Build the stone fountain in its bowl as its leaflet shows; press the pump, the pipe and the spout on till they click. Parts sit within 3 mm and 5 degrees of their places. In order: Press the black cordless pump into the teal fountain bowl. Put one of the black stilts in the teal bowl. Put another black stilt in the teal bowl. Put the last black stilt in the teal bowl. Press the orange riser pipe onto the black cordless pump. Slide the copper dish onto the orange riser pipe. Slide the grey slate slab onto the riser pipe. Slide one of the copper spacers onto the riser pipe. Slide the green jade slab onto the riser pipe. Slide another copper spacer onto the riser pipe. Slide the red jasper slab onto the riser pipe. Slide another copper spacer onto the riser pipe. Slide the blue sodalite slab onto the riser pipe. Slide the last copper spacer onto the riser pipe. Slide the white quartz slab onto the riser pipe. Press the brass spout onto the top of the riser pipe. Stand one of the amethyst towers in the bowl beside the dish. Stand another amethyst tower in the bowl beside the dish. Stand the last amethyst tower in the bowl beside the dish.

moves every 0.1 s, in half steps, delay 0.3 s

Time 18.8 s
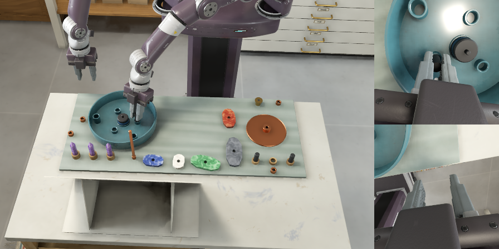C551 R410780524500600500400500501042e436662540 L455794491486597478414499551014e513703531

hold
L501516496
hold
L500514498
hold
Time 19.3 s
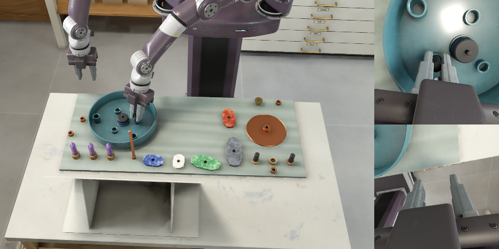C551 R410780524500600500400500501042e436662540 L455794490485596478414498551014e513703531

L500512498502500500500
L499504496500500500500
hold
hold
hold
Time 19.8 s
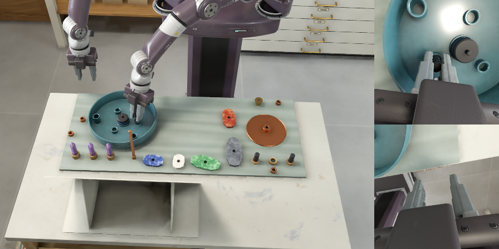C551 R410780524500600500400500501042e436662540 L455794490485596478414499551014e513703531

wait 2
L499506496500498498514
L499506496500498498512
L501506496
L501504496
L501500496
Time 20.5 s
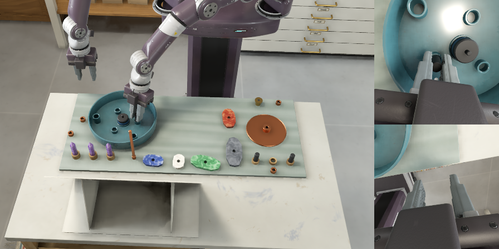C551 R410780524500600500400500501042e436662540 L455794490486597478414499551028e513703531

L501484496
R505502497 L503462496
R516494490 L519434495
R535486481 L542416492502502498500
R568492465498500500500 L572430490505504497500
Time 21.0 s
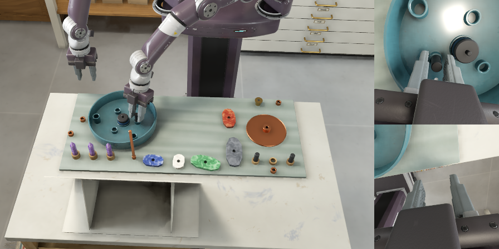C551 R410780524500600500400500502042e436662540 L455792490486597478414499551026e513699531

R596502451 L599454488507506497515
R609506445496500499500 L613478484507506497500
R611508443 L617496485507504495500
R611508443496500499500 L617504487507506495500
R611508443 L617508487507506495500
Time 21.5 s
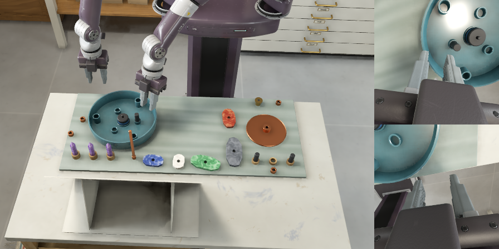C551 R426778516499600499400499502042e448658533 L473774488486597480416499554041e526675529

R613508444496500497500 L619508487507506495500
R613508444 L619508485505506495500
R613508444496498497500 L619508485505504495500
R613508442494498497500 L619510487507504495500
R615508442 L619510487507506495500
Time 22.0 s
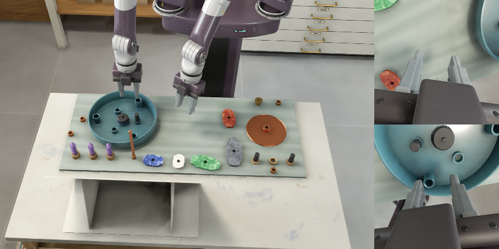C551 R457779502498600497400498502042e468659522 L506775485488598486419499558041e542666524

R615508444496500497500 L619510485505506493500
R615508442496500497500 L619508485505506493500
R613508442497500495500 L619510487505506495500
R613508444495500495500 L619510485505506495500
R611508443 L617510485505506495500
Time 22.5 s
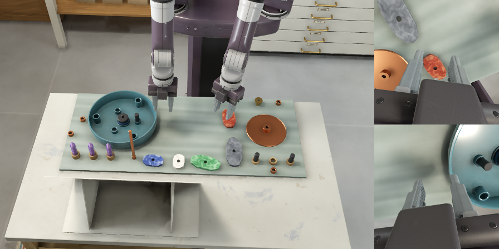C551 R488781487498600494400498501042e489663516 L538776482491599491422499563041e559663518

R612508441496500497500 L617510485505504495500
R612510441496500499500 L619510485505504493500
R611510443496500499500 L619508485505506493500
R612508441496500497500 L617508485505506495500
R612508441494498497500 L615510484505506495500
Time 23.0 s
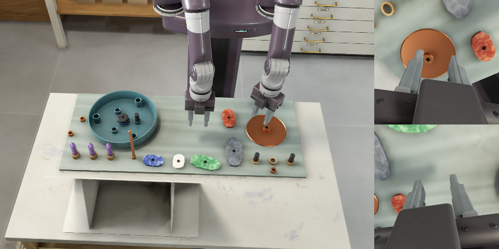C551 R519782473499600491400499501042e508671512 L571777478494600496425498567041e578664514

R612510441 L609508485503506492500
R610514441496500497500 L585508488503504494500
R603518442496500497500 L556506490503502496500
R573528456496500497500 L527504494501502496500
R540536471496500497500
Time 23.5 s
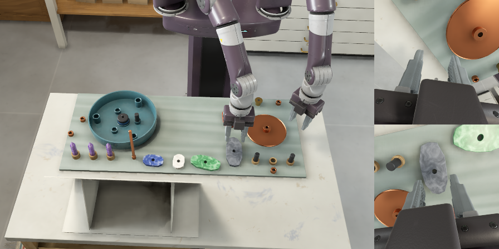C551 R549784459499599488400499501042e523689509 L602779475498600500429499571041e594668512

R517526482 L498502498
hold
R503504492
hold
hold
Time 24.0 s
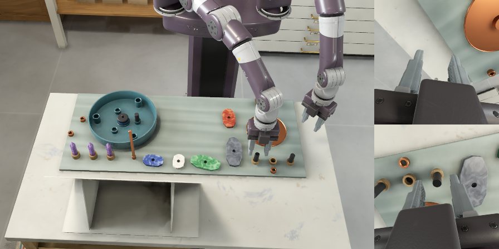C551 R563789452499599487400500501042e528705508 L607779475499600500430499571041e596669512

hold
L497504493
hold
L497504493
hold
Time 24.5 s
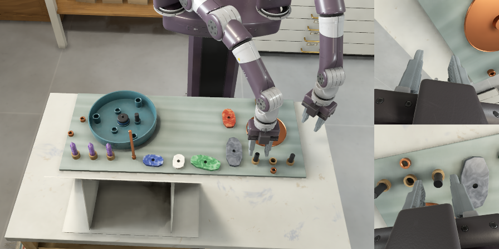C551 R563789452500599486400500501042e528704509 L607779474499600500430500571041e596669512

hold
R501516496
R500530498
R501536496
R501534492
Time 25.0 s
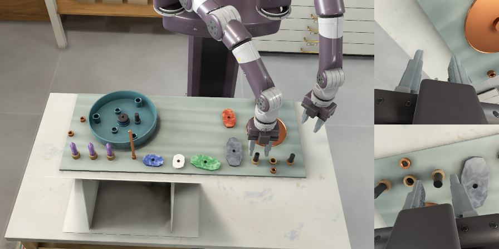C551 R563790452500599486400500501042e528705509 L607779474499600500430500571041e596669512

R501524492
R501514494500500500460
R503506492500500500460
R503506492500500500460
R501504494500500500485
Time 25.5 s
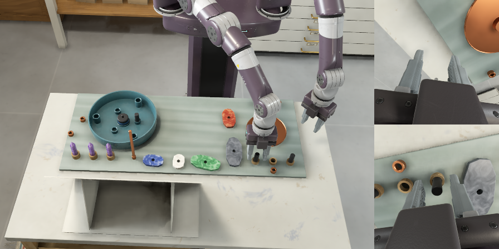C551 R563797452500599486400500501042e528710508 L607779474499600500430500571041e596669512

R501502494
R501486494
R497468495
R469466502
R438474509
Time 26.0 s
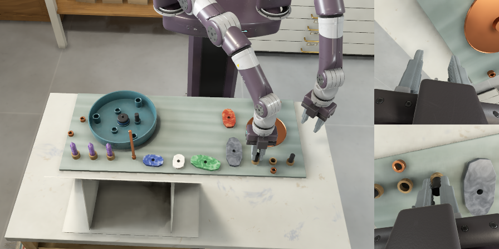C551 R563795452500599486400500501015e528709508 L607779474499600500430499571041e596669512

R409482517
R388486522
R379488525
R379490525
R379490525
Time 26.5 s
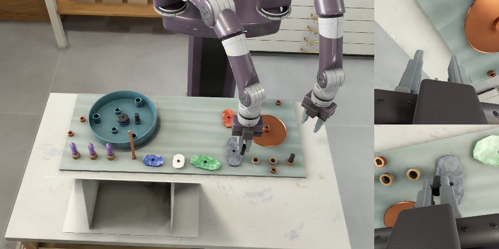C551 R544788456500599485400500501015e519688508 L607779474499600500430499571041e596669512

R379490523
R379490523
R378490523
R378490523
R379490523
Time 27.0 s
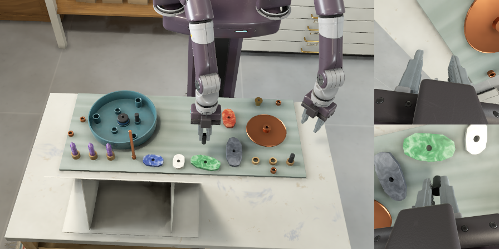C551 R511784464500599485400501501015e500673510 L607779474499600500430499571041e596669512

R379490525
R378490523502500502500
R378492523e426468524 Le500484514
R377492525
R377496525
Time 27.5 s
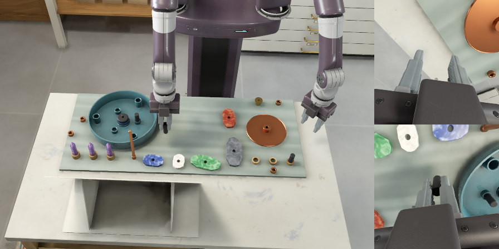C551 R478780471501599485400501501015e480666513 L607779474499600500430499571041e596669512

R379506523
R390526521
R405546517502500502500
R440554508
R476550501
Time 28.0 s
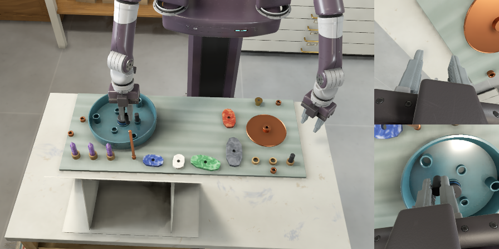C551 R446780478501599486400501501015e460666517 L607779474499600500430500571041e596670512

R492530497
hold
R501504496
hold
hold
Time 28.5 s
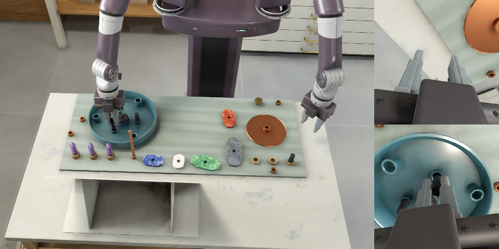C551 R438789480500599486400500501015e453674516 L607779474499600500430500571041e596670512

hold
hold
R499502494
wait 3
R503508494
R503512494
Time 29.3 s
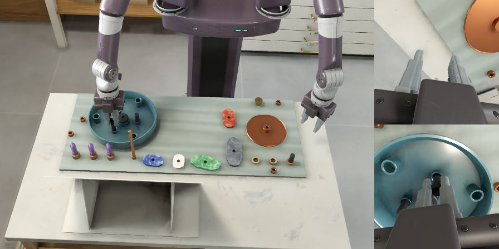C551 R438789479500599486400500501015e453674515 L606779474499600500430500571041e596670512

R501510494
R501510496
R501512496
R501512496
R501512496
R501516496
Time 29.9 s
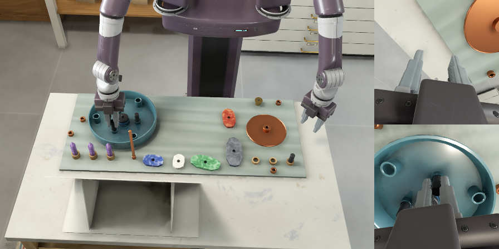C551 R438791479500599486400500501015e453676514 L606779474499600500430500571041e596670512

hold
hold
R501502496
hold
hold
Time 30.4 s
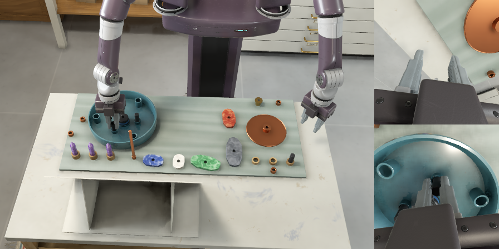C551 R438794479500599486400500501015e453677514 L606779474500600500430500571041e596670512

R499506496
R499508496
R501508496
R501508496498500500514
R501506496500500500512
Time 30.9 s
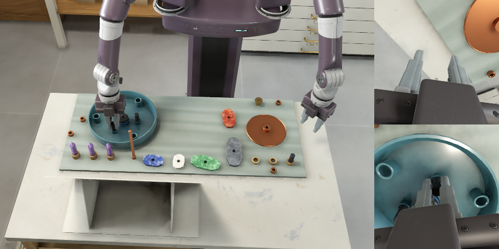C551 R438794479500599486400500501015e453678514 L606779474499600500430500571041e596670512

hold
R501502494500500500500
R499498494 L501502496
R499480496 L496498487497500504500
R498456500 L487498476491500509500
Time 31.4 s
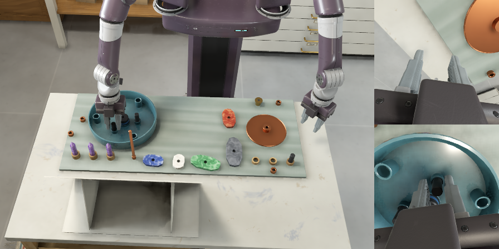C551 R438795479500599486400500501027e453679514 L606779474499600500430500571041e596670512

R490426517502500500500 L470514453481500519500
R477404535504500499500 L453530431472500528500
R466404554506500499500 L447538418467498534500
R456412566510500499515 L449538416467498534500
R451418574510500499500 L461530432472500526500
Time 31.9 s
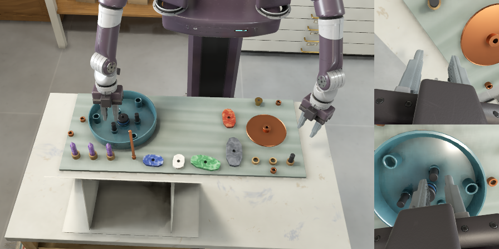C551 R435779483500599486400500501027e454665521 L600782465486598487430499572041e597673510

R448422579510500499500 L476518454479500517500
R448424583510500499500 L489510476488500510500
R448424583510500499500 L497504490
R448426583512500500500
R450428578512500500500
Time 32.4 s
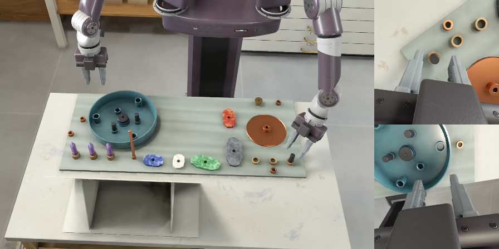C551 R422755504500600492400500501042e453648541 L590788451467589468430500571041e598685508

R461444561
R474464541506500501500
R487482518506500501500
hold
R498502498
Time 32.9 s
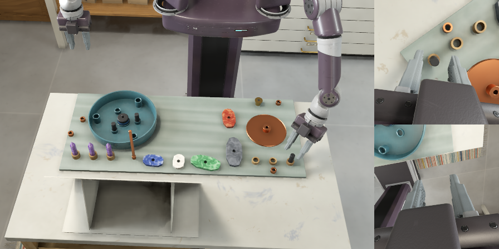C551 R410738523500600498400500501042e455641553 L590788451466588467430500571041e598685508

hold
hold
hold
R500502500 L503504494
L505504495
hold
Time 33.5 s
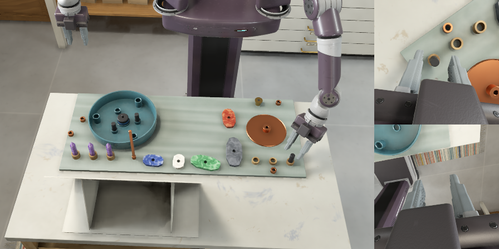C551 R410737524500600500400500501042e455641553 L590788451466588467430500571041e598685508

hold
hold
L501516496
L499528496
L499534494
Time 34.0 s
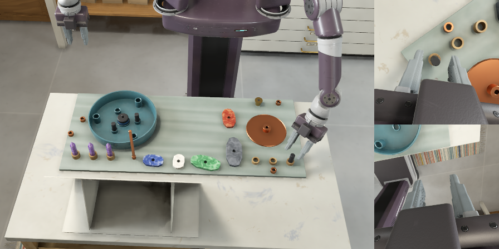C551 R410737524500600500400500501042e455641554 L591788451466588467430500571041e599685508

L501532494
L503524496
L503512494500500500460
L501506496500500500460
L501504496500500500470
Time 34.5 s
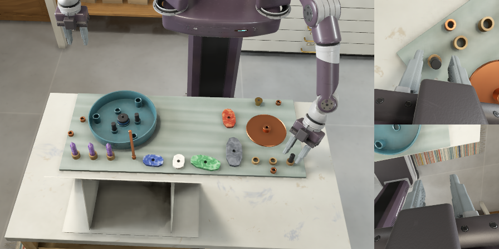C551 R410737524500600500400500501042e455641554 L591795450466588467430500571041e599691507

hold
L501500494
Re508494515 L501484496e501462510
L499460496
L481432493
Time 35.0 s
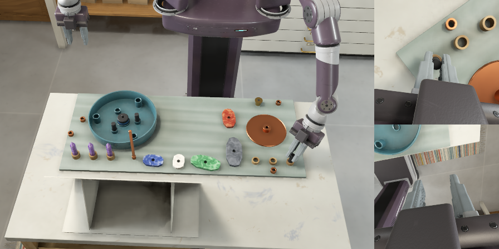C551 R410737524500600500400500501042e455641554 L590795450466588467430500571014e599691507

L457416492
L426428491
L400452490
L389476486
L385490485
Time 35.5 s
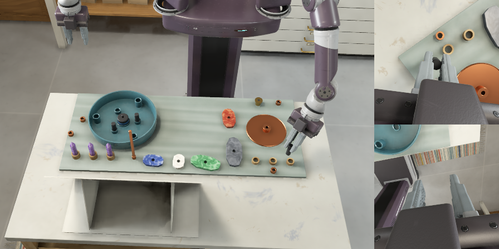C551 R410737524500600500400500501042e455641554 L581777450467588467430500571014e592676510

L383498487
L382500489
L380502489
L381502487
L380502489
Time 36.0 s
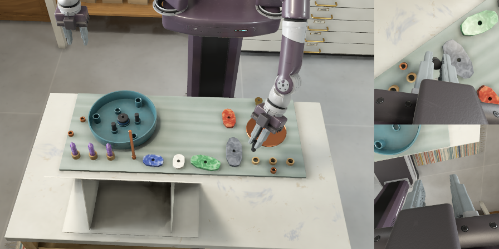C551 R409737524500600500400500501042e455641554 L549773448467589467430500571014e573673509

L380500495
L380500503
L383500513
L385500524
L386502534
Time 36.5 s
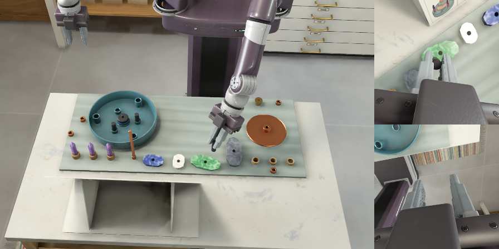C551 R409737524500600500400500501042e455641554 L516774448467589468430500571014e554675509

L390502545500500500500
L395502556
L400502564
L407502569
L411504570500500502500
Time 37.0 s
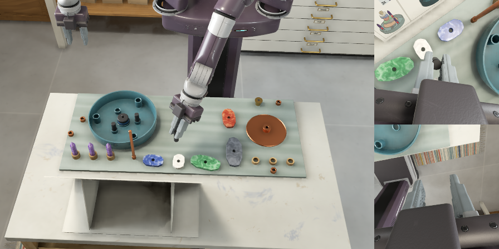C551 R409737524500600500400500501042e455641554 L486774460467589467430500571014e536677516

L411502570
L411502570
L411504570
L411510570
L411518568
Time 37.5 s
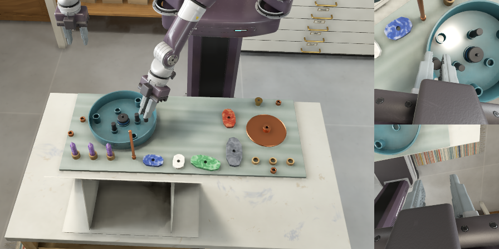C551 R409737524500600500400500501042e455641554 L460773481467588467429500571014e521679529

L420538561
L434554551
L460558529
L485550508
L496528497
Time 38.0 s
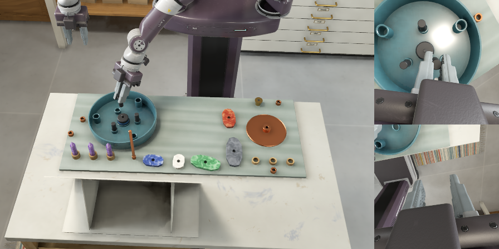C551 R409737524500600500400500501042e455641554 L437781501467589467429500571014e509693540

L499510494
hold
hold
L503506496
L503508496
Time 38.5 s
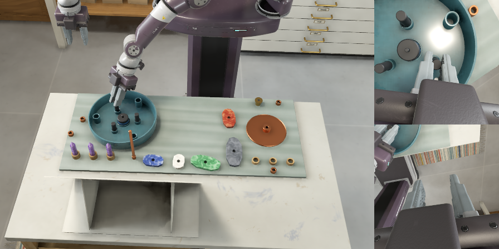C551 R409737524500600500400500501042e455641554 L435788502466588467430500571014e507699541

L503510496
L501510496
L499510496
L499512496
L499514496498500500500
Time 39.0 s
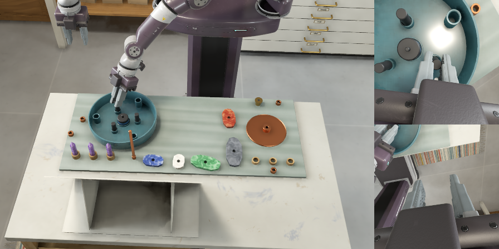C551 R409737524500600500400500501042e455641554 L436789502466588467430500571014e507700541

L499512496
L501508496
hold
hold
L499508496502500498500
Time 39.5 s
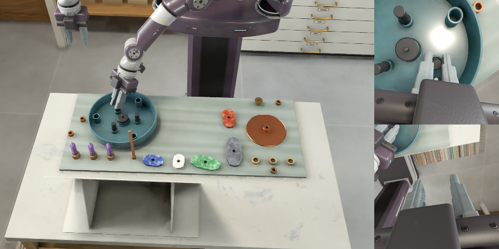C551 R409737524500600500400500501042e455641554 L436792502466588466430500571014e507702541

L499512496
L499510496
L498506498502500500514
L500506498502500500512
L499504496500500500500
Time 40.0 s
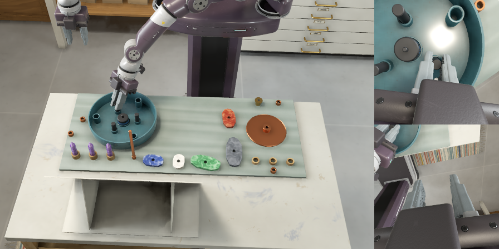C551 R409737524500600500400500501042e455641554 L436793502467588467430500571014e507703541

hold
R503502494 L499498496
R510498485 L501482496
R520496471 L507466495502498498500
R539510441 L536452491507484495500
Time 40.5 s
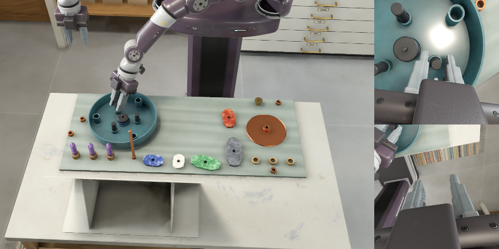C551 R410737524500600500400500501042e455641554 L436793502467589467430500571026e507703541

R555528415 L568448488509468491525
R563538402 L595464485516456490500
R565540400 L615486484520448487500
R567540399 L621500485522444487500
R567540399 L621508485524442489500
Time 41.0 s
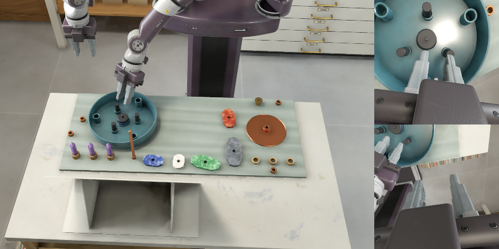C551 R421741507500600501400500501042e457643544 L449781501478592468416499554052e511687540

R565540400 L621510487523442493500
R565540400 L621510487525442496500
R567540399 L621510489525442497500
R567542399 L619510489524442499500
R565542398 L617510489526444504500
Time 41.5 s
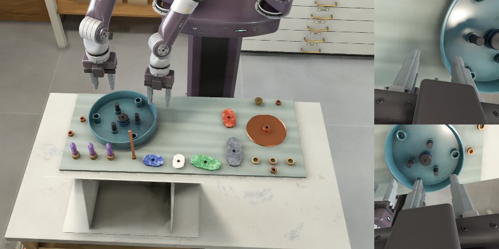C551 R439752481500600501400500501042e462654526 L482782497498599483400498504051e522676531

R562538404 L615510488525444506500
R549530424 L615510488523442507500
R532522446 L613510488521442509500
R516512470 L611510488518444513500
L611510488518444515500
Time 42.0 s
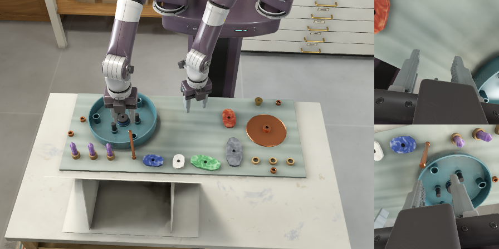C551 R456761457500600501400500501042e469669510 L514784495496600505413499451051e540671519

L611508486518444517500
L607508483514444518500
R501504494 L608508481512444518500
R501504494500502502500 L608508479509444520500
L604512477507446521500
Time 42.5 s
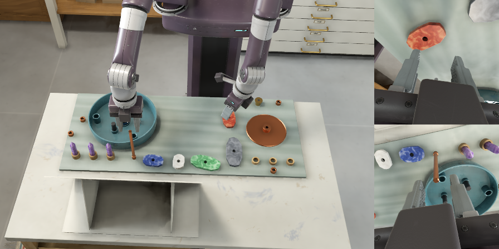C551 R458762453500600500400500501042e470671508 L545786491474596513451499413051e566670510

R501502496500500500500 L596518477505450519500
L567528483502464512500
L536534491501482506500
L515522492500492502500
hold
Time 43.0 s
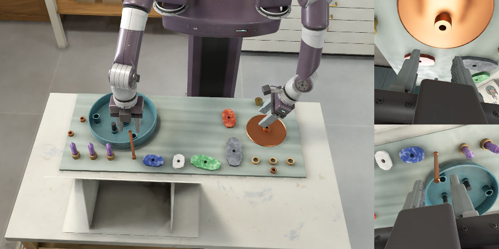C551 R458762453500600500400500501042e470671508 L571789487453588502496500400051e593676508

hold
hold
R501522496500498500500
R501544494
R501558494
